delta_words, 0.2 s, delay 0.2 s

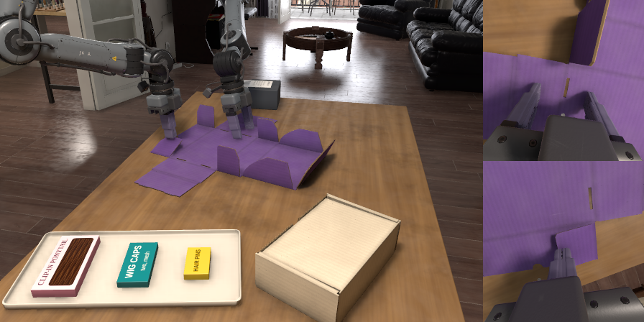R -211 507 1153, 9 99 -5, -49 0 -87, 0. L 1 534 1236, 21 97 -12, -49 0 -87, 70. Base. Camera 552, 0 46 89, 100 1 0

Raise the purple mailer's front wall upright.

R left 23 up 12 away 13 tipnear 5 tipright 8 open 9 L left 1 down 4 tipaway 0 open 1 B500500500
